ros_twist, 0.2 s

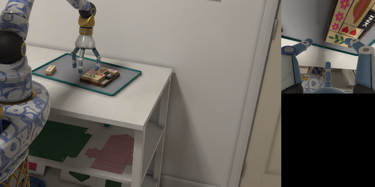R 506 -94 858, -18 -1 -98, -39 -92 8, 94, tips 0 -54 147, 49 28 147, -47 27 147. Base. Camera -1056 -677 1562, 88 18 -44, 23 -97 7

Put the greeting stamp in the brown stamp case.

twist: {linear: {x: 0.034, y: 0.116, z: 0.003}, angular: {x: 0.02, y: -0.13, z: 1.16}}
gripper: {position: 0.092}
thumb: {thumb_x: 0.000, thumb_y: 0.004, thumb_z: 0.000}
index: {index_x: -0.009, index_y: -0.008, index_z: 0.004}
middle: {middle_x: 0.005, middle_y: -0.003, middle_z: 0.000}
cmd_vel: {linear: {x: 0.000, y: 0.000}, angular: {z: 0.00}}
